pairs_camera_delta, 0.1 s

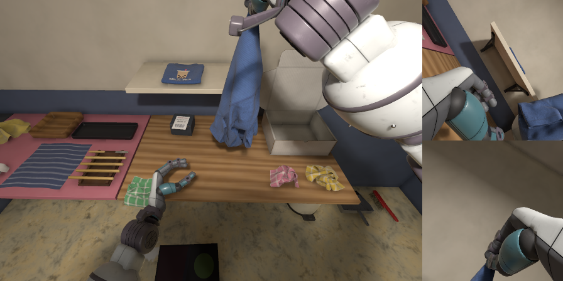R 94 -310 425, -7 -19 98, -4 -98 -20, 0, tips 20 50 153, 29 61 154, 6 60 154. L -92 106 696, 83 -44 34, 55 58 -60, 44, tips 21 -26 153, 30 -91 155, 6 -90 154. Base. Head 0 43. Camera 1504, 0 -73 -68

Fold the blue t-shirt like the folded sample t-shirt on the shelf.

R: position x=+2 y=-1 z=+1 rotation rx=+0.0 ry=+4.7 rz=+3.7 thumb thumb_x=+3 thumb_y=+16 thumb_z=-5 index index_x=-1 index_y=-10 index_z=-4 middle middle_x=+1 middle_y=-4 middle_z=-1 | L: position x=+10 y=+3 z=-12 rotation rx=+1.5 ry=-0.5 rz=-3.2 grip=+1 thumb thumb_x=+0 thumb_y=+0 thumb_z=+0 index index_x=+0 index_y=+0 index_z=+0 middle middle_x=+0 middle_y=+0 middle_z=+0 | base forward=+0 left=+0 turn_left=+0.0 | head pan=-0.1 tilt=+0.0
